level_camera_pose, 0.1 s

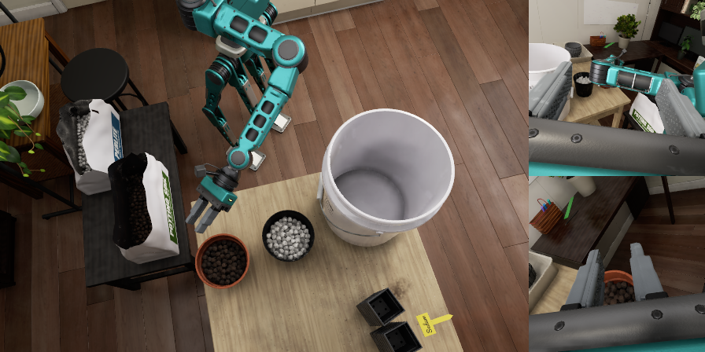R -242 991 255, -58 32 -75, -69 28 66, 32. L 110 639 977, -36 7 -93, -93 3 37, 94. Camera 1257, -6 93 36, 100 6 0
R439748314442532425431528566032 L528660494464507407407503537094

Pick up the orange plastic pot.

R436752310453532418420525555032
